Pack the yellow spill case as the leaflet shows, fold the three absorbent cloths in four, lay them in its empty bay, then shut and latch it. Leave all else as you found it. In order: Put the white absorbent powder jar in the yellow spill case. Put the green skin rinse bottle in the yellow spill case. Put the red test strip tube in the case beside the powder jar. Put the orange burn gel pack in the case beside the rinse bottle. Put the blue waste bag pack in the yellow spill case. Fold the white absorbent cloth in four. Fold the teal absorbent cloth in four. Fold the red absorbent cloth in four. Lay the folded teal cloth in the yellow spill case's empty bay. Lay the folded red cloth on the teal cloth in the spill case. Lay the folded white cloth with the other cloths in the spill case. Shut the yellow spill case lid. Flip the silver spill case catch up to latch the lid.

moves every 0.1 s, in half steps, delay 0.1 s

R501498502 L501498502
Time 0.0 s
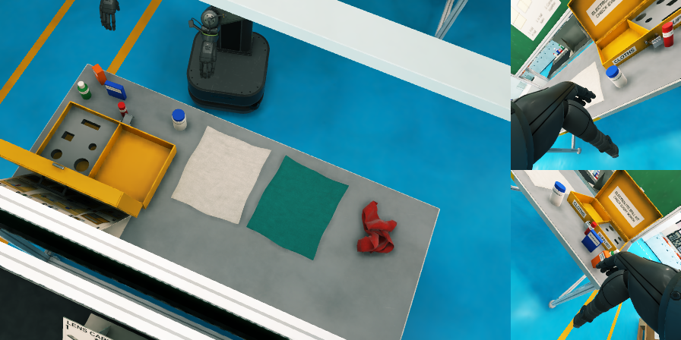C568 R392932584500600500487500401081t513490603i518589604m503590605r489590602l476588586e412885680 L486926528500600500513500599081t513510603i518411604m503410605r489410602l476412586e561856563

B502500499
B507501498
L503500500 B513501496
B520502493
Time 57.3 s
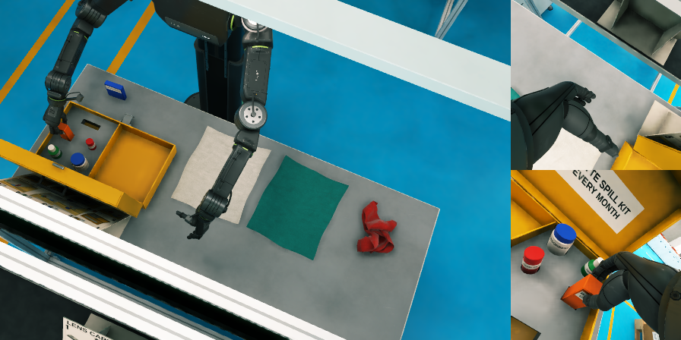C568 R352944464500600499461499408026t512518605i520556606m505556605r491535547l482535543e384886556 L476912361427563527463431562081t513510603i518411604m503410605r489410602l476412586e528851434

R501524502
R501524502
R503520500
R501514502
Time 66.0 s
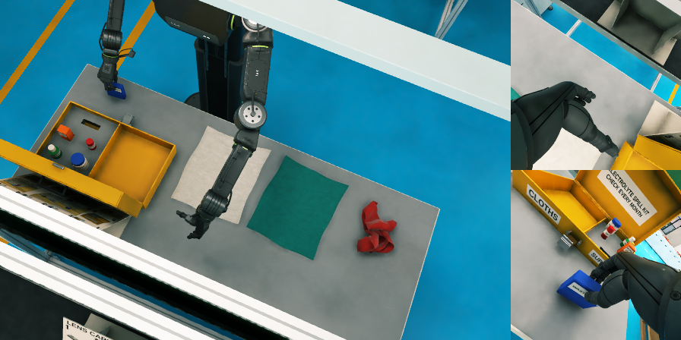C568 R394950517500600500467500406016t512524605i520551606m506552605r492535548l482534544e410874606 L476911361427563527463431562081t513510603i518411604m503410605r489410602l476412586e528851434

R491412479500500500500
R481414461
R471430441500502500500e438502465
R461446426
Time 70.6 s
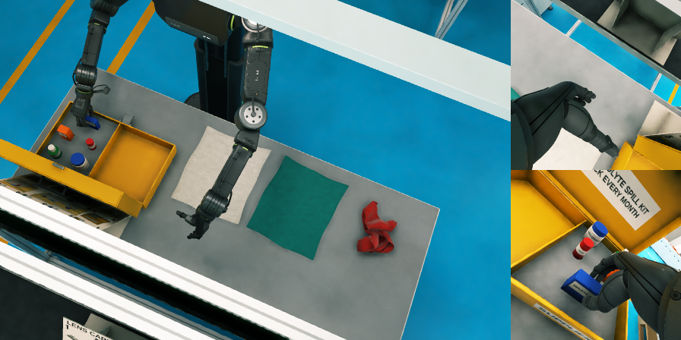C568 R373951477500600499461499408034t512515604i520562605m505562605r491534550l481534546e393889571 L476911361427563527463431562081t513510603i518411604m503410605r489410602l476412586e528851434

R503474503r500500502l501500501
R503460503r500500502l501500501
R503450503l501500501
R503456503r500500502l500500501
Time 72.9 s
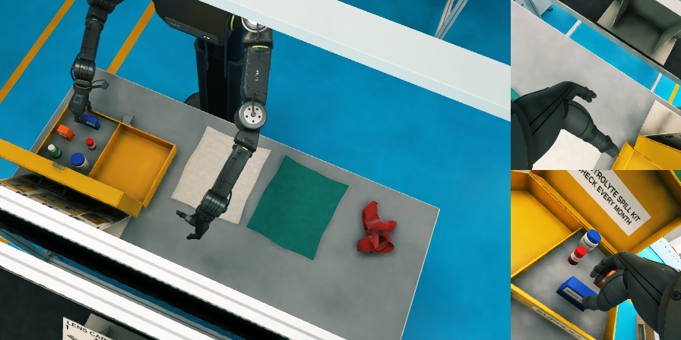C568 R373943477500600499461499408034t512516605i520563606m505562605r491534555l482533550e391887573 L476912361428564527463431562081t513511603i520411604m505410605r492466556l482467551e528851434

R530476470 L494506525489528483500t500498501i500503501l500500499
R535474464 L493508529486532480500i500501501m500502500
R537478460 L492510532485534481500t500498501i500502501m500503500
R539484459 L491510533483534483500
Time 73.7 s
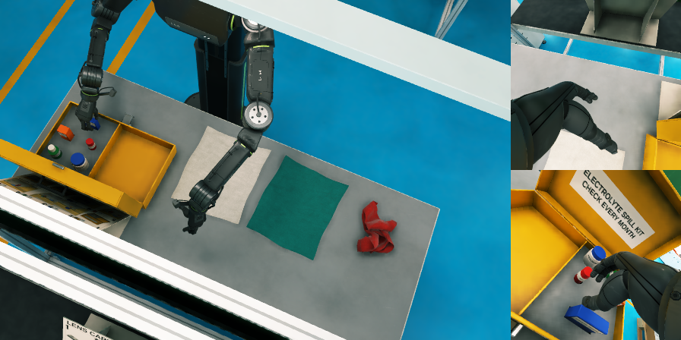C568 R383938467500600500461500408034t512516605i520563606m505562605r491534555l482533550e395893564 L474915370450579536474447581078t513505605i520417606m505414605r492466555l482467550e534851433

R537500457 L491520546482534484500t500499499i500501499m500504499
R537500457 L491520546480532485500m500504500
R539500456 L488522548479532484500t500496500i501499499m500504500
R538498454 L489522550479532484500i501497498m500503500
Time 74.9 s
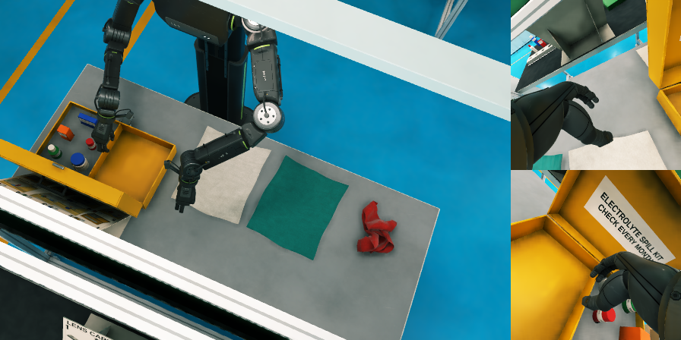C568 R400938445500600500461500408034t512516605i520563606m505562605r491534555l482533550e405900542 L470928391490597521514481597053t513493604i520426605m505429605r492466556l482467551e543853435

R535500454 L488540568474532493500t500495500i500506500m500505500
R535500454 L488542571474532493500t500495500m500505500
R531498459 L490538564478528495500t500496500i500505500m500505500
R523500468 L492530553483522495500t500499500i500501500m500501500l500500499
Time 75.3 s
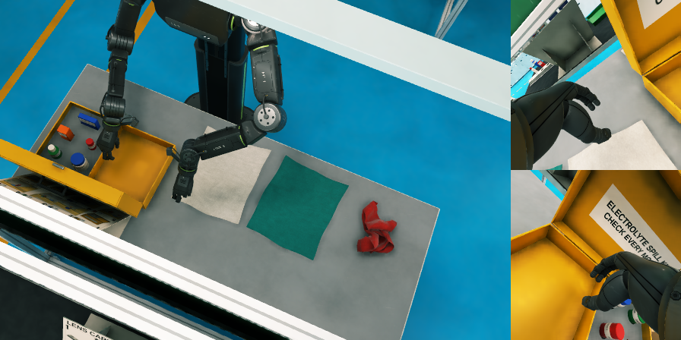C568 R405939437500600500461500408034t512516605i520563606m505562605r491534555l482533550e409900534 L468934401497600508530493595041t513488604i520433605m505434605r492466556l482467551e544856436

R515500480 L495520535487516497500t500490499i500505500m500504499r500500499
R510500490 Lt500499500i500501500m500501500
L499504511497504500500t500493499i500503500m500504499
L499500506t500503500i500500501m500499500
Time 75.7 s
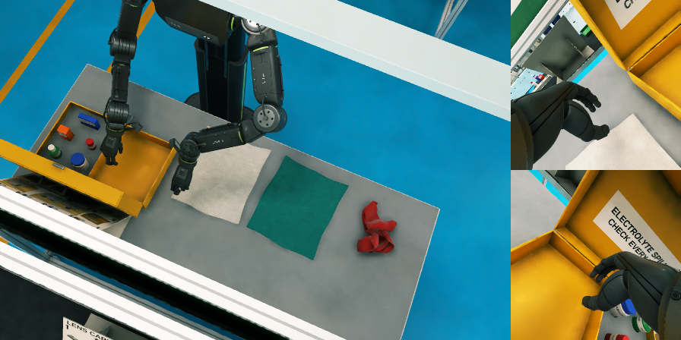C568 R408939433500600500461500408034t512516605i520563606m505562605r491534555l482533550e412900530 L467938407500600500540500592031t513481604i520437605m505438605r492466555l482467550e544860438

hold
Lt500503501
hold
Li500500499
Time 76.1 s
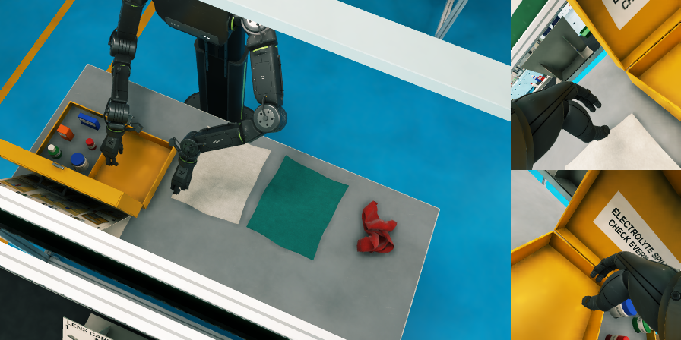C568 R409939433500600499461500408034t512516605i520563606m505562605r491534555l482533550e412900530 L467939408499600500540500592034t513484604i520437606m505437605r492466555l482467550e544860438

Lm500500501
L500498500
hold
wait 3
B500506500
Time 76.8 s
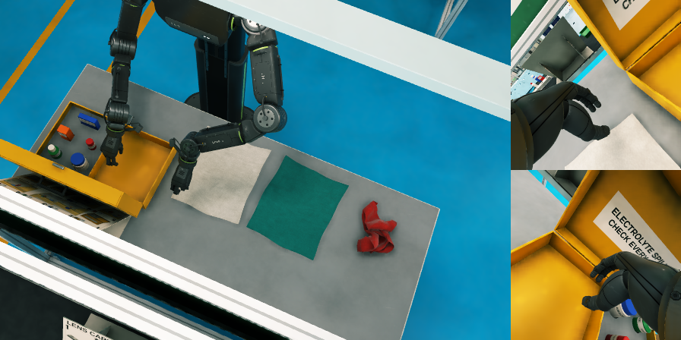C568 R409939433500600499461500408034t512516605i520563606m505562605r491534555l482533550e412900530 L467938407499600500540500592034t513484605i520437605m505437606r492466555l482467550e544860438

B500517500
B500530499
B500541499
B500550500
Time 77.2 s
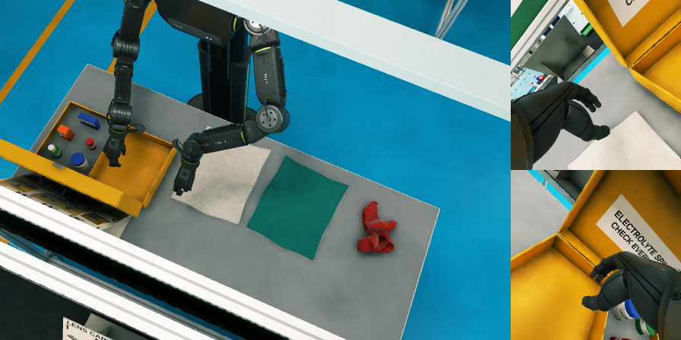C568 R413939431501600499461500408034t512516605i520563606m505562605r491534555l482533550e418900527 L471938405500600500540500592034t513484605i520437605m505437606r492466555l482467550e550860435

B500556500
L501500502 B500560499
B500560499
B500557499
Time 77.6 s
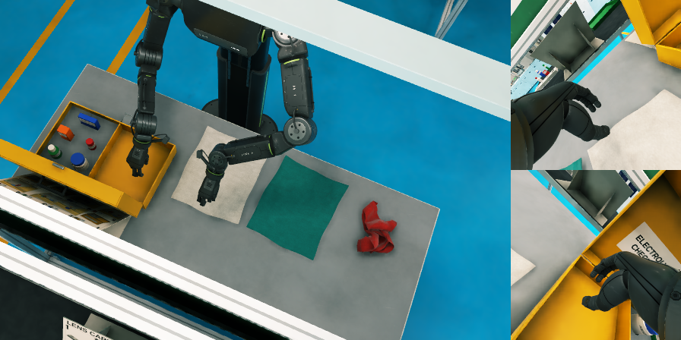C568 R436939421500600499460500408034t512516605i520563606m505562605r491534555l482533550e439900518 L494939396499600500540500592034t513484605i520437605m505437606r492466555l482467550e571860426

B500552500
B500545500
B500535500
B500523499
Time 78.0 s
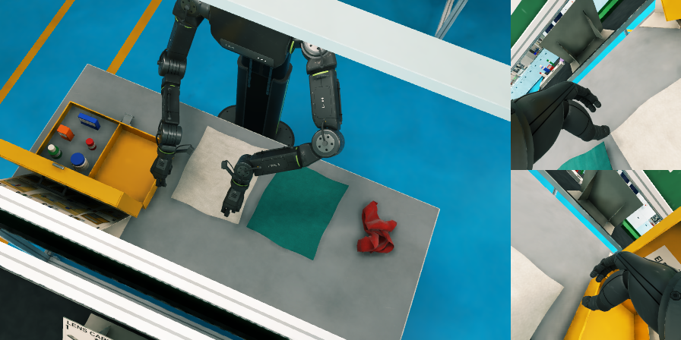C568 R457939412500600500460500408034t512516605i520563606m505562605r491534555l482533550e459900510 L515939387499600500540500592034t513484605i520437605m505437606r492466555l482467550e591860417

B500511499
hold
hold
hold
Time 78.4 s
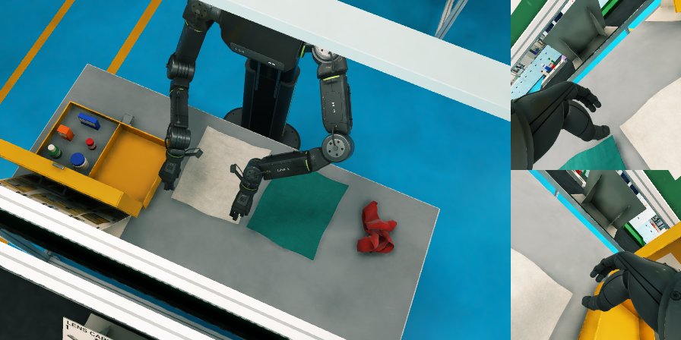C568 R462939410500600499460499408034t512516605i520563606m505562605r491534555l482533550e465900508 L520939384499600500540500591034t513484605i520437605m505437606r492466555l482467550e597860414

hold
hold
hold
hold
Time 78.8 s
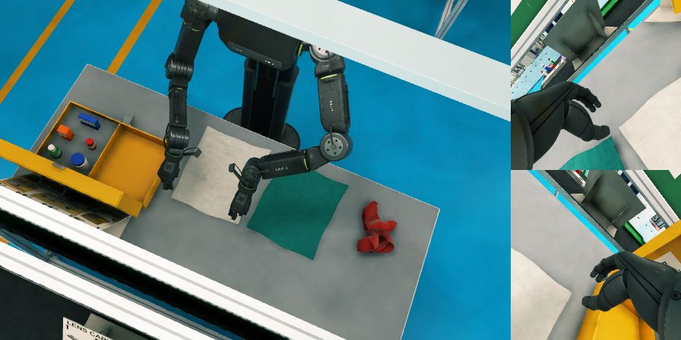C568 R461939410500600499460500408034t512516605i520563606m505562605r491534555l482533550e465900507 L520939384499600500540500591034t513484605i520437605m505437606r492466555l482467550e597860414

hold
R498508501t500501500i500499500 L500508503m500501500
R502522499t500503500i500498500m500498501 L503522503t500498500i500502501m500502500
R503548495t501506499i499497500m500498500 L504548505t500495499i500501500m500502499
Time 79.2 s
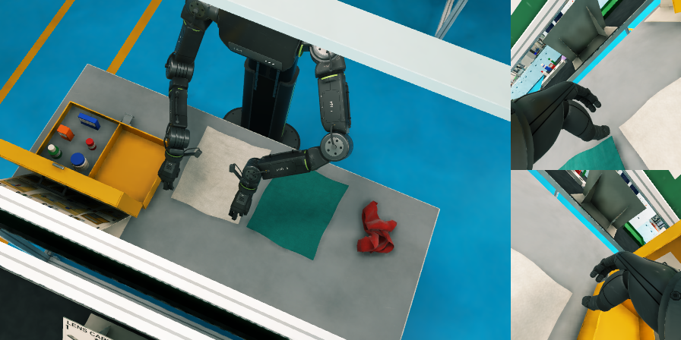C568 R461939410500600499460500408034t512516605i520563606m505562605r491534555l482533550e465900507 L520939384499600500540500591034t513484605i520437605m505437606r492466555l482467550e597860414

R504570492t500503500e504498486 L504570505499498498500t500489498i500504500m500505499r500500499l501500499
R501586492t500501500i500499500m500499500e505496481 L504588505t500498500i500502500m500501500r500500501l501500500
R501594494m500499500e498492478 L504596505t500494499i500504499m500504499r500500499l500500499
R500598497500498500500e497492474 L502598506t500505501i501500500m500499500r500500501l500500501
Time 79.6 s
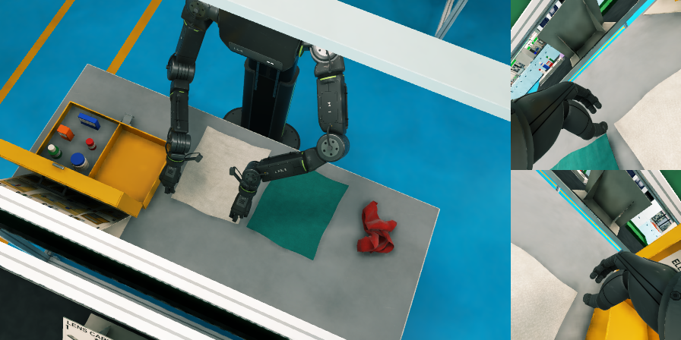C568 R462948409500600500460500408028t513520605i520560606m505560605r491534555l482533550e466900506 L520948385500600500540500592023t513476604i520440605m505441605r492466555l482467549e594865416

R500596500e501492473 L502594506i500499500
R498578501 L503576503
R500558503500500500500 L503556503t500502500
R500536503 L501536502
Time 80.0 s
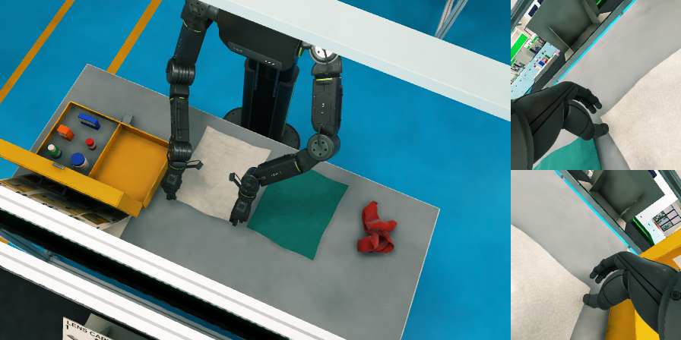C568 R462963408500600500461500408028t513519605i520560606m505560605r491534555l482533550e466899502 L521963385500600500540500592028t513481605i520440605m505440605r492466556l482467550e589873421

R501524502 L501524502
R501516502 L500516503
R501512502 L500512503
hold
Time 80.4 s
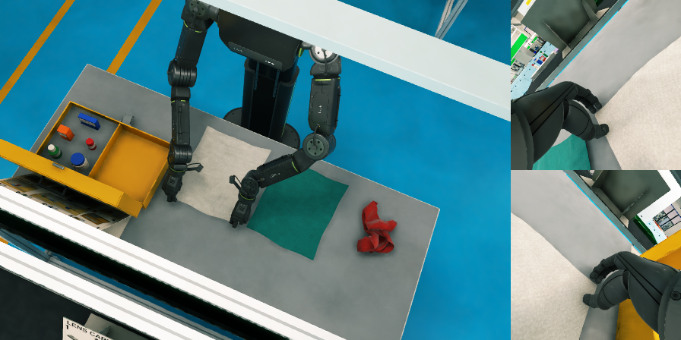C568 R462968408500600500461500408028t513519605i520560606m505560605r491534555l482533550e468899501 L521968385500600500540500592028t513481604i520440605m505440605r492466556l482467550e586876423

hold
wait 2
R500502503 L501502502
R500504503 L501504502
hold
